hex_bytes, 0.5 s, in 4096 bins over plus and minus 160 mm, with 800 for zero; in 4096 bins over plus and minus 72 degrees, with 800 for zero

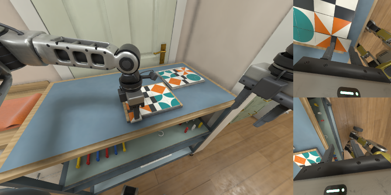R 278 214 172, 0 100 0, 33 0 -94, 52. L -47 304 255, 0 100 0, 34 0 -94, 46. Base. Head 10 42. Camera 367, 0 67 74, 100 0 0

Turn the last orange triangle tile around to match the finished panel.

8008008008008008008617F780B7FE7FF80080A7F9800800800800800
